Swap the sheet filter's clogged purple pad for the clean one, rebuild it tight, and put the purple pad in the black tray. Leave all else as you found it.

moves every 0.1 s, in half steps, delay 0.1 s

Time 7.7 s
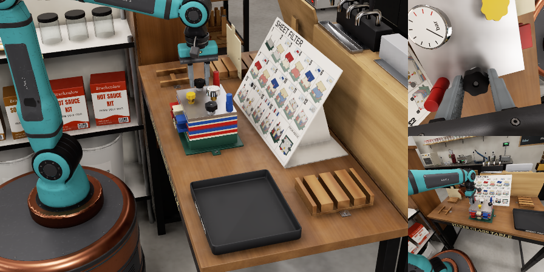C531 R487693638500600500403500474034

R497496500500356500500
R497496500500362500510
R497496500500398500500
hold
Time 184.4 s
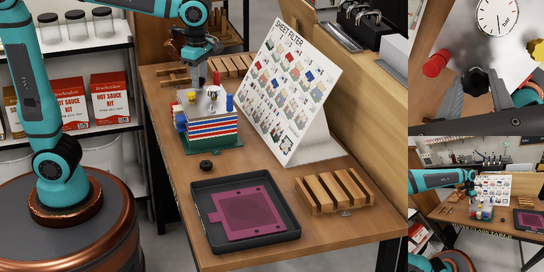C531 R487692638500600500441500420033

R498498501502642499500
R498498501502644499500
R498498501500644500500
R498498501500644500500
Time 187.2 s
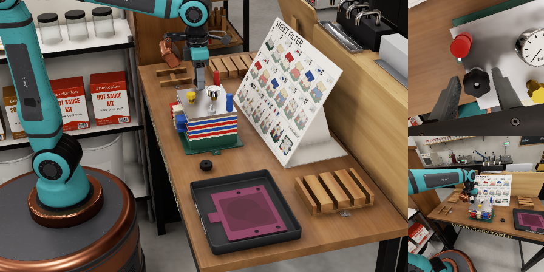C531 R488692638500600500513500401044

R497498500502482499500
R497498500500436500500
R497498500500396500500
R497498500499370498500
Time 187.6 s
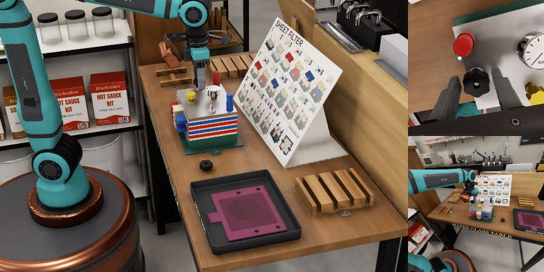C531 R487692638500600500529500404044

R497498500499360498500
R497496500499358498500
R498498501500358500500
R498498501500358500500
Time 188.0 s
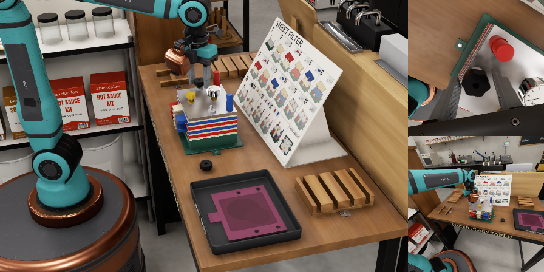C531 R487692638500600500588500453044

R498498501500358500500
R497496500499356498500
R497496500499356498500
R497498500499358498500
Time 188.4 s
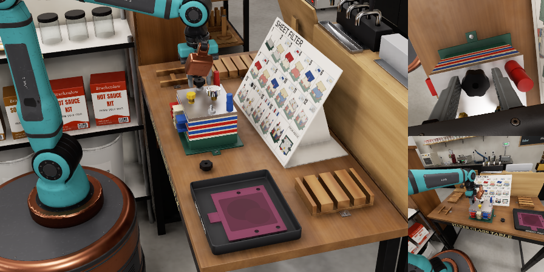C531 R488692638500600500595500532044

R497498500500358500500
R497498500500358500500
R497498500500358500500
R498498501500358500500
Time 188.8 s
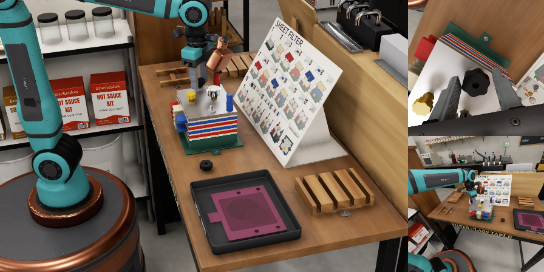C531 R487692638500600500542500591044

R498498501502356499500
R498498501502356499500
R497496500502358499500
R497496500500358500500
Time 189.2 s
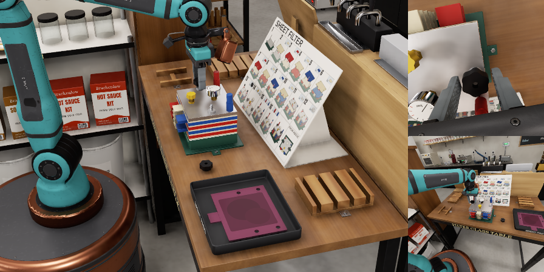C531 R488692638500600500462500593044

R497498500499358498500
R497498500499356498500
R497498500500358500500
R497498500500358500500
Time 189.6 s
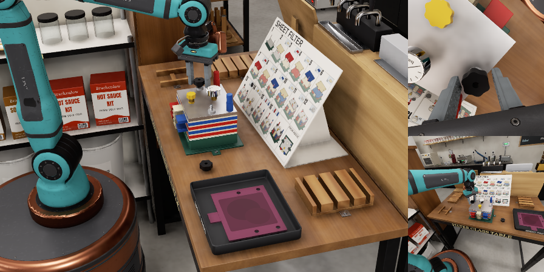C531 R487692638501600500407501536044

R498498501500358500500
R498498501500356500500
R498498501500356500500
R497498500500358500500
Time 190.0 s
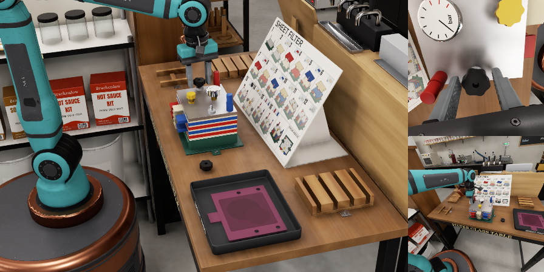C531 R487692638500600500410500457044

R497498500500360500460
R497498500498394501460
R498498501497438500460
R498498501499476498490
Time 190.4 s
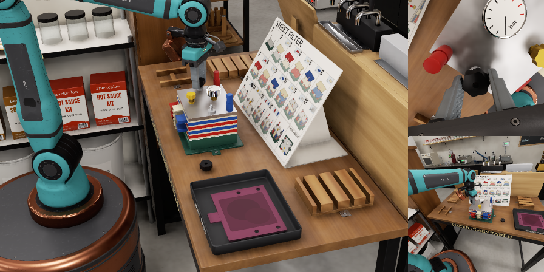C531 R487692638500600501461500408034

R498498501500494500490
R498498501500500500490
hold
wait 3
R498498501500546500500
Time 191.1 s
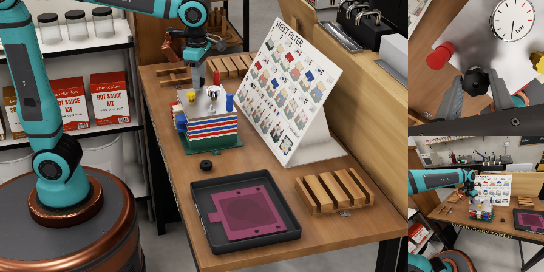C531 R487692638500600500466500406034

R498498501500590500500
R498498501500626500500
R498498501500638500500
R498498501500642500500
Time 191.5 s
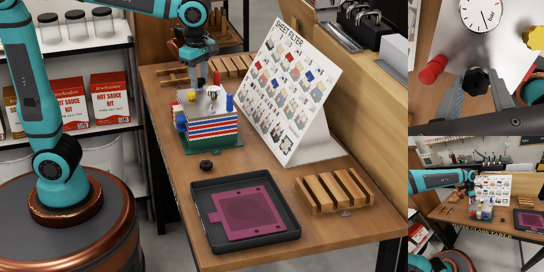C531 R487692638500600500426500433034

R498498501500642500500
R498498501500644500500
R498498501501644502500
R497498500501644502500
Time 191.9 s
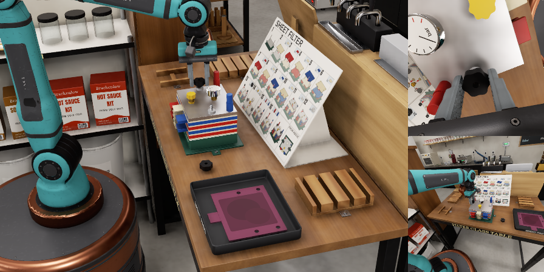C531 R487692638500600500400500508034

R497498500501642502500
R497498500501642502500
R496498501503642500500
R496498501503644500500
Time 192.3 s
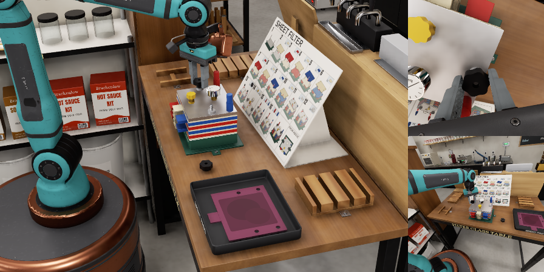C531 R488692638500600499437501578034

R496498501503644500500
R496498501503644500500
R497498503503642500500
R497498503503642500500
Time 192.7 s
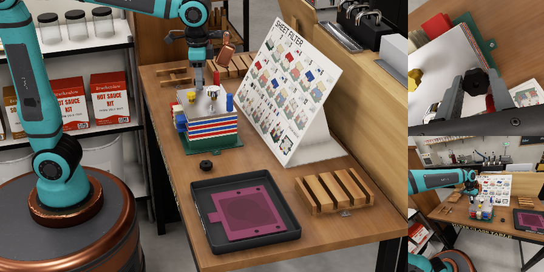C531 R488692638500600500514500599034

R497498503502642499500
R497498503502644499500
R497498503502644499500
R497498503502644499500
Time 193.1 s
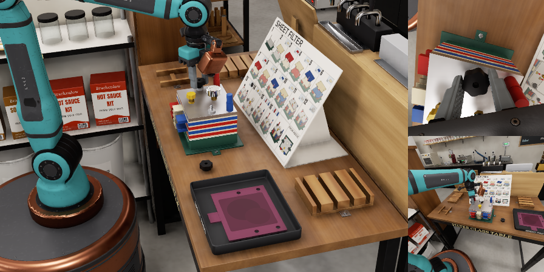C531 R487692638500600499582500557034

R497498503502642499500
R497498503502642499500
R497498503502642499500
R497498503502642499500
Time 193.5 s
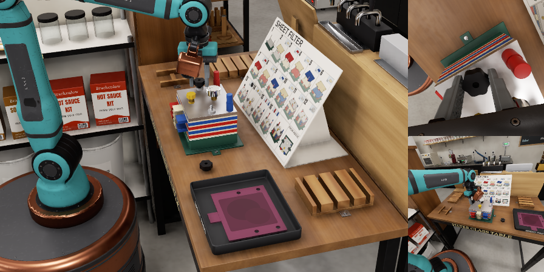C531 R487692638500600500598500480034

R497498503502644499500
R497498503502644499500
R498498504502644499500
R500498503500622497510
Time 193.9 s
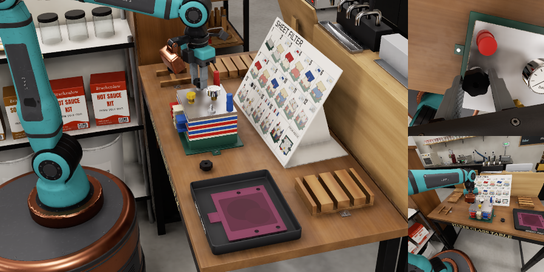C531 R487693638499600500552500415034

R498498501499580498500
R498498501
hold
R497498500502482499500
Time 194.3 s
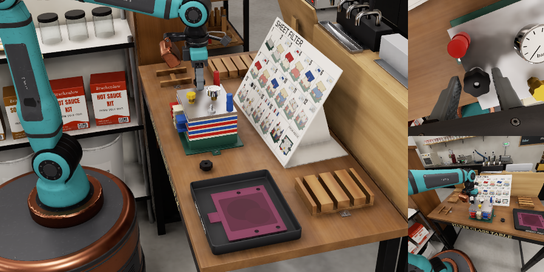C531 R487693638500600499510499401044

R497498500502436499500
R497498500500396500500
R498498501500370500500
R498498501500360500500
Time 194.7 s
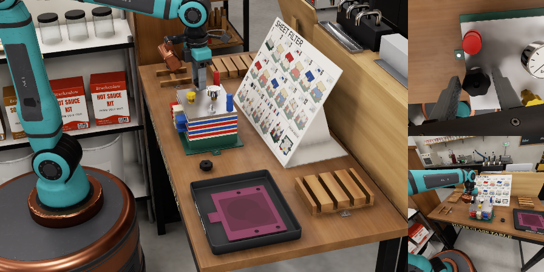C531 R487693638500600500545500411044

R498498501500358500500
R497496500499358498500
R497496500499358498500
R497496500499358498500
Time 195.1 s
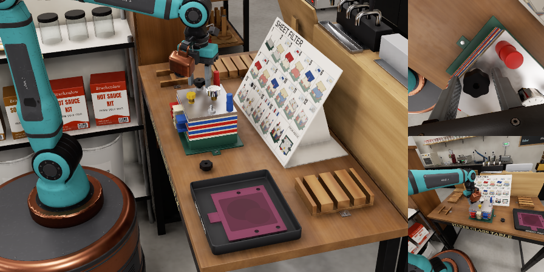C531 R487693638500600500596500471044

R498498501499358498500
R498498501500358500500
R498498501500356500500
R497498500500356500500
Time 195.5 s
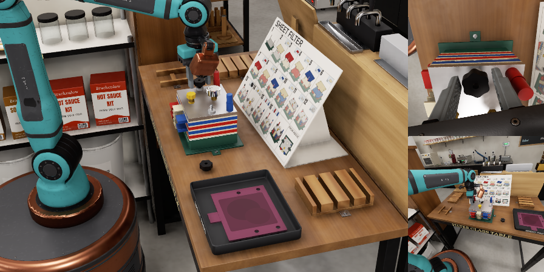C531 R487693638500600500587500550044

R497498500499358498500
R497498500500358497500
R497498500502358499500
R497498500500358500500
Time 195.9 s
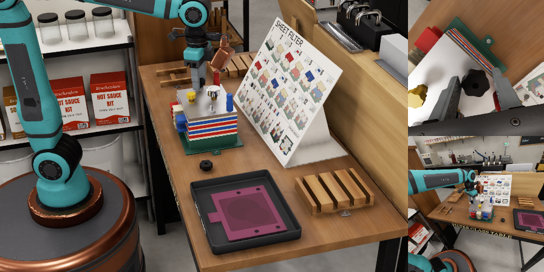C531 R487693638500600500523500597044

R498498501500358500500
R498496501500358500500
R498496501500356500500
R497498500500356500500
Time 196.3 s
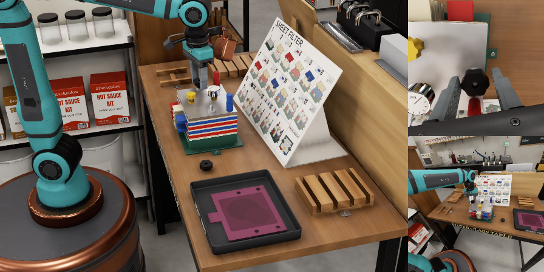C531 R487693638500600500445500584044

R497498500500358500500
R497498500500358500500
R499498498500358500500
R500498500500358500500
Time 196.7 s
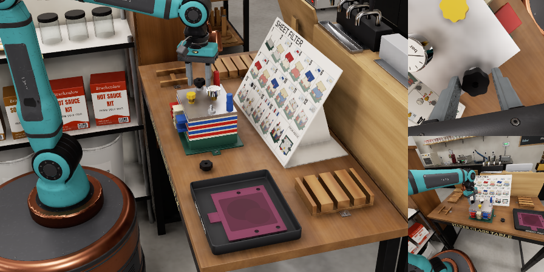C531 R487693638500600500401500517044

R498498501500358500500
R498498501500358500500
R497498500500358500500
R497498500500360500460
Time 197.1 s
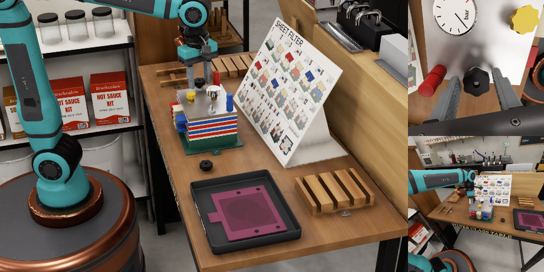C531 R487693638500600500420500440044

R497498500500394500460
R498496501500438500490
R498498501500474500490
R498498501500492500490
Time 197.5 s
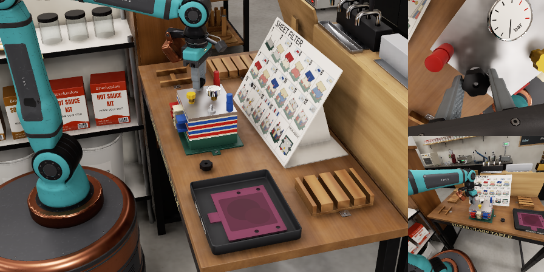C531 R487693638500600500464500407034

hold
hold
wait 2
R498498501500546500500
R498498501500592500500
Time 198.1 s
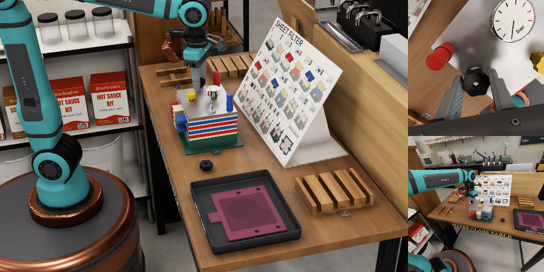C531 R487693638500600500466500406034

R498498501500628500500
R498498501500640500500
R498498501500642500500
R498498501500644500500
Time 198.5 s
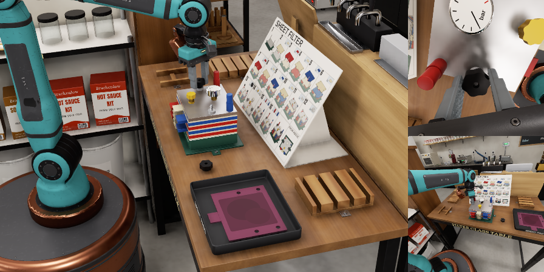C531 R487693638500600500419500441034

R498498501500644500500
R498498501500642500500
R498498501500642500500
R498498501502642499500
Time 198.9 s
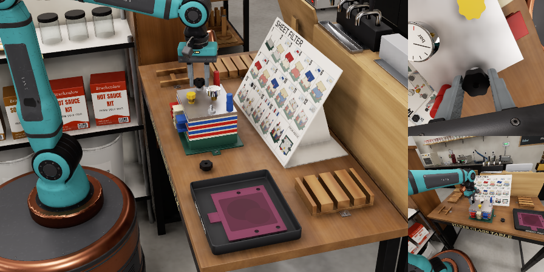C531 R487693638500600500402500519034

R498498501502644499500
R498498501502644499500
R498498501502642499500
R498498501502642499500
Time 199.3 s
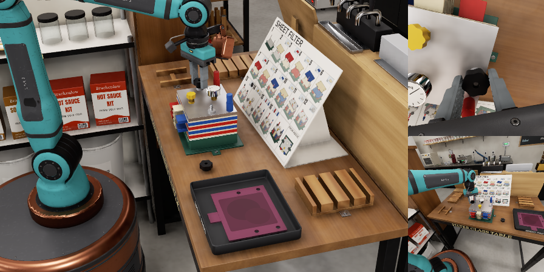C531 R487693638500600499446500584034

R497498503502642499500
R497498503502644499500
R497498503502644499500
R497498503502644499500
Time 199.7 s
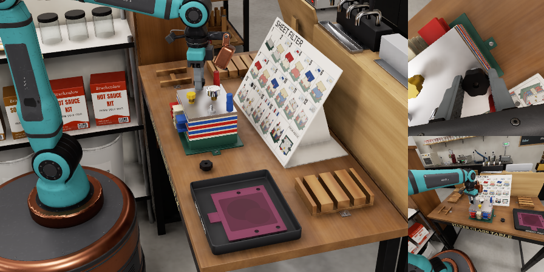C531 R487693638500600499525501597034

R497498503502642499500
R497498503502642499500
R497498503502642499500
R497498503502644499500
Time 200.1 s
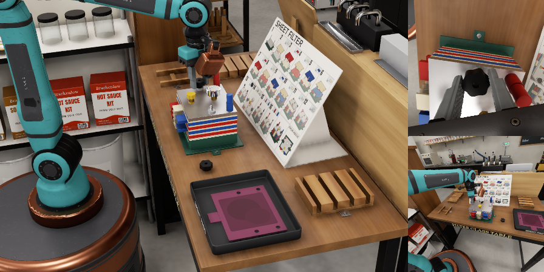C531 R487693638499600500587501548034

R497498503500644497500
R498498501500644497500
R500498503500642497500
R500498503499642498500
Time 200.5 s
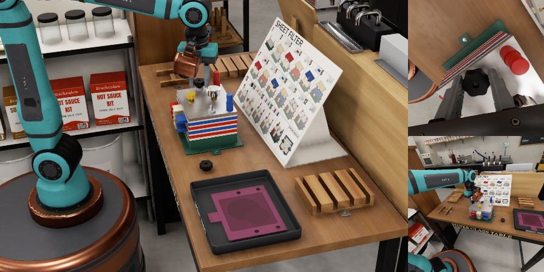C531 R487693638499600500595501469034

R500498503499642498500
R500498503499642498500
R498498501499622498510
R498498501499580498500
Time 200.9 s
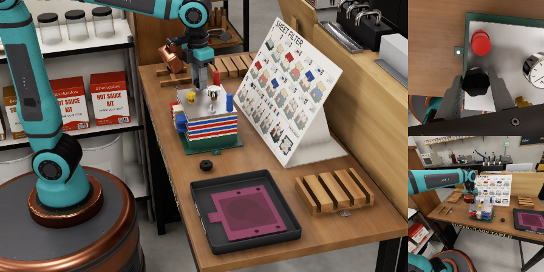C531 R487693638500600500543500410034

hold
hold
R497498500500482500500
R498498501500438500500
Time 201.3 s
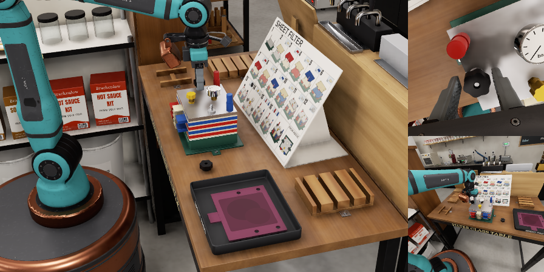C531 R487693638500600500509500400044

R498498501500396500500
R498496501500370500500
R497496500500360500500
R497498500500358500500
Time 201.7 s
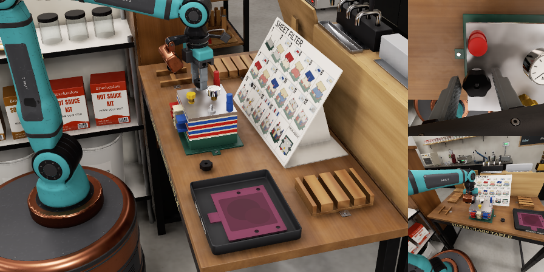C531 R488693638500600500553500415044

R497498500500358500500
R497498500499358498500
R497498500499358498500
R498498501499358498500
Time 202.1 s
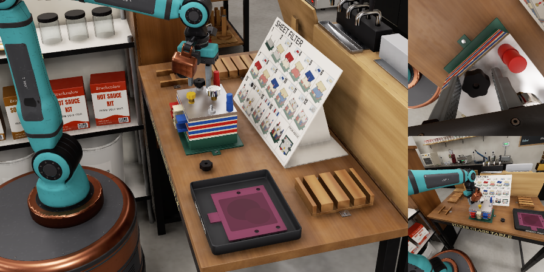C531 R487693638500600500598500480044

R498498501500358500500
R498498501500358500500
R497498500500358500500
R497496500502356499500
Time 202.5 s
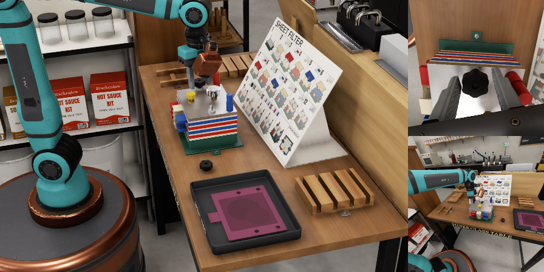C531 R488693638500600500582500558044

R497496500502356499500
R497496500502358499500
R497498500499358498500
R497498500499358498500
